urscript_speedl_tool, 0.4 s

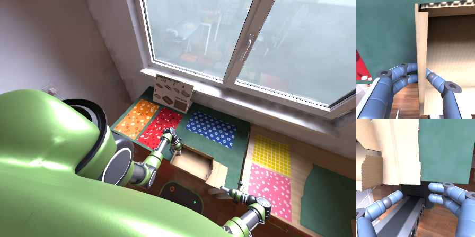R 325 970 52, -28 92 27, 85 37 -38, 46, tips 0 -32 129, 12 31 131, -12 31 131. L -29 981 318, -10 98 -18, 83 -1 -55, 4, tips 0 19 147, 12 -4 141, -12 0 139. Base. Camera 1010, 0 83 56, 100 0 0

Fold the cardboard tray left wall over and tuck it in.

speedl(in_tool([-0.049, 0.019, 0.046, 0.08, 0.00, 0.01]), a=5) # right
rq_move(162) # right
set_thumb([0.000, 0.000, 0.000]) # right
set_index([0.000, 0.000, 0.000]) # right
set_middle([0.000, 0.000, 0.000]) # right
speedl(in_tool([-0.005, 0.002, 0.001, 0.01, 0.00, 0.07]), a=5) # left
rq_move(255) # left
set_thumb([0.000, 0.000, 0.000]) # left
set_index([0.000, 0.000, 0.000]) # left
set_middle([0.000, 0.000, 0.000]) # left
set_base([0.000, 0.000, 0.000])
